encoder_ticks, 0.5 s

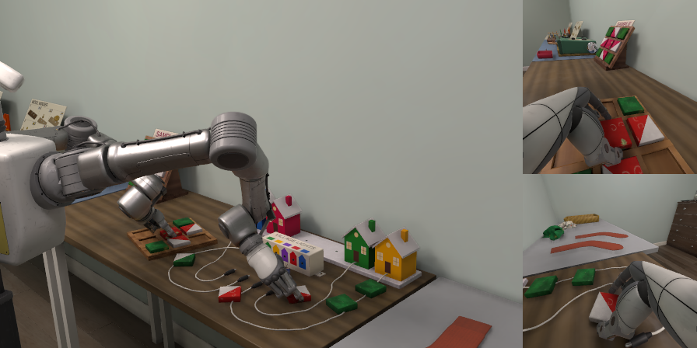R joints 82 98 -124 113 -126 82 21, 341 -667 23, 37 -48 -80, -81 -58 -2, 37, tips 12 13 134, 16 86 136, 7 47 80, -11 44 71. L joints 92 6 -94 94 -133 99 3, 535 -137 32, 51 -35 -79, -53 -85 3, 36, tips 12 -13 134, 16 -83 135, 7 -48 68, -11 -46 60. Torso joints 660. Base. Camera -885 -1223 745, 85 44 -29, 45 -89 -5
2981,3162,636,3330,611,2984,2292,37,12,13,134,16,86,136,7,47,80,-11,44,71,3096,2112,976,3116,537,3179,2078,36,12,-13,134,16,-83,135,7,-48,68,-11,-46,60,660,0,0,2048

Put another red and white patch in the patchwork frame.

2949,3164,672,3329,608,2989,2288,19,13,26,133,17,70,134,7,47,77,-11,44,68,3101,2117,980,3121,542,3180,2075,41,12,-10,134,16,-88,135,7,-48,68,-11,-46,60,658,0,0,2048
